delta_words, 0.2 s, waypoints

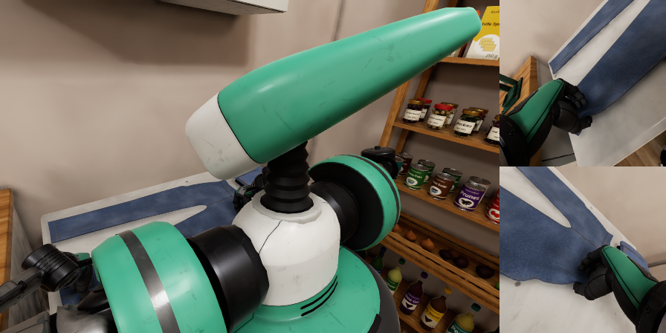R 17 555 750, 0 100 2, -64 -2 77, 26, tips 15 25 124, 21 66 125, 4 66 125, -12 64 122, -28 66 109. L -350 555 404, -1 100 2, 49 2 -87, 25, tips 15 -25 124, 21 -66 125, 4 -65 125, -12 -65 122, -27 -68 109. Base. Camera 1420, 3 44 90, 100 -8 0

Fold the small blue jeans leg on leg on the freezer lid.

R left 5 down 3 away 6 tipaway 0 close 26t500511500i500488500m500489500r500488500l501489500 L left 3 down 3 away 7 tipaway 0 close 20t500490500i500511500m500511500r500511500l500513500 B500500500
